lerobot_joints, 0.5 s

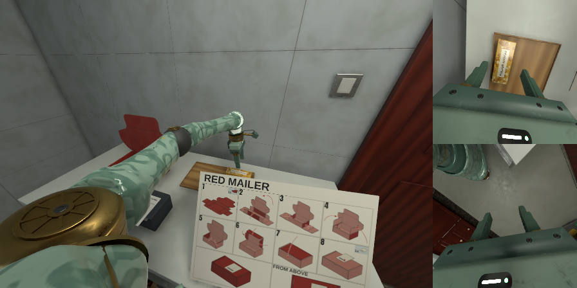R joints 131 68 -95 128 159 -127 16, 366 -288 1079, -1 0 -100, 100 1 -1, 58. L joints 90 47 -78 48 123 -100 -32, 623 441 895, 10 -19 -98, -88 -47 0, 71. Torso joints 271. Base. Head 50 30. Camera 153 69 1331, 56 66 -50, 76 -65 0
{"right_j1.pos": 131.0, "right_j2.pos": 68.2, "right_j3.pos": -95.4, "right_j4.pos": 127.7, "right_j5.pos": 158.7, "right_j6.pos": -126.8, "right_j7.pos": 15.9, "right_grip.pos": 53, "left_j1.pos": 89.6, "left_j2.pos": 47.1, "left_j3.pos": -77.9, "left_j4.pos": 47.7, "left_j5.pos": 123.1, "left_j6.pos": -99.5, "left_j7.pos": -32.1, "left_grip.pos": 65, "t1.pos": 271.2, "forward.pos": 0.0, "left.pos": 0.0, "turn_left.pos": 0.0, "pan.pos": 49.7, "tilt.pos": 29.8}

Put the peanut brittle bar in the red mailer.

{"right_j1.pos": 131.1, "right_j2.pos": 68.2, "right_j3.pos": -95.4, "right_j4.pos": 127.7, "right_j5.pos": 158.7, "right_j6.pos": -126.9, "right_j7.pos": 15.9, "right_grip.pos": 53, "left_j1.pos": 85.7, "left_j2.pos": 45.8, "left_j3.pos": -77.1, "left_j4.pos": 45.1, "left_j5.pos": 120.6, "left_j6.pos": -94.8, "left_j7.pos": -35.3, "left_grip.pos": 65, "t1.pos": 271.1, "forward.pos": 0.0, "left.pos": 0.1, "turn_left.pos": 0.0, "pan.pos": 49.7, "tilt.pos": 29.8}
